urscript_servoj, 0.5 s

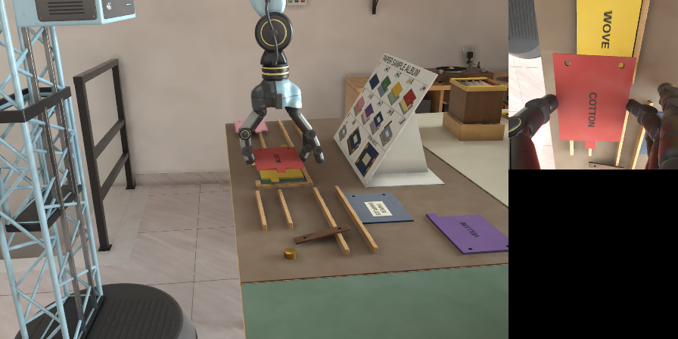R joints 28 57 4 113 -21 10 -9, 574 -233 91, 0 0 -100, 100 7 0, 100, tips 0 -64 176, 30 101 174, 0 59 178, -30 95 177. Torso joints 794. Camera 526 -1330 448, -1 94 -34, 100 -1 -3
servoj([0.4917, 0.9872, 0.0774, 1.9805, -0.3732, 0.1826, -0.1499])
rq_move(88)
set_thumb([0.000, -0.064, 0.176])
set_index([0.030, 0.101, 0.174])
set_middle([0.000, 0.059, 0.178])
set_ring([-0.030, 0.095, 0.177])
set_torso([0.794])

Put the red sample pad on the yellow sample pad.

servoj([0.2993, 0.9938, 0.0383, 2.0259, -0.3069, 0.1143, -0.0420])
rq_move(112)
set_thumb([0.000, -0.047, 0.176])
set_middle([0.000, 0.034, 0.176])
